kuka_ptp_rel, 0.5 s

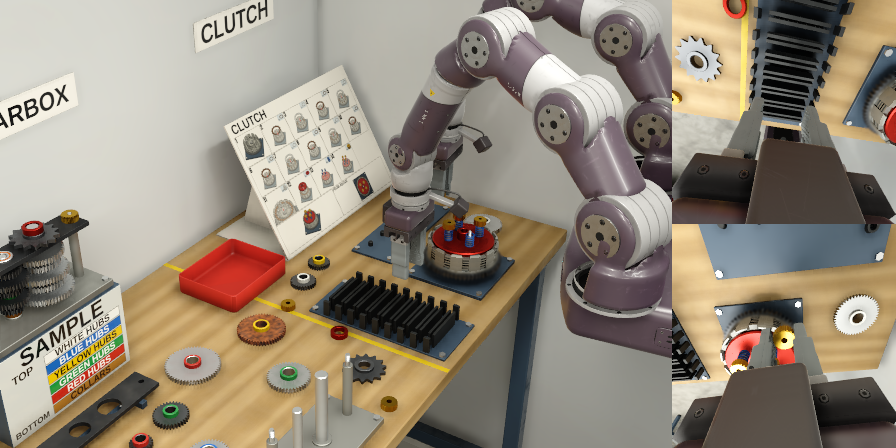R joints 11 32 31 87 0 30 -8, 465 -272 135, 1 0 -100, -5 -100 0, 24. L joints -25 38 18 96 0 28 17, 427 14 135, -1 0 -100, -14 -99 0, 45. Torso joints 852. Base. Camera -35 1343 1019, 36 -79 -50, -91 -41 0

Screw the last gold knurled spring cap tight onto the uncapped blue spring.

R: PTP_REL {A1 -8.04, A2 -12.56, A3 6.27, A4 15.40, A5 0.22, A6 -9.23, A7 -8.83}
R: GRIP(0.0)
L: PTP_REL {A1 0.01, A2 0.08, A3 -0.03, A4 -0.09, A5 0.00, A6 0.07, A7 -0.01}
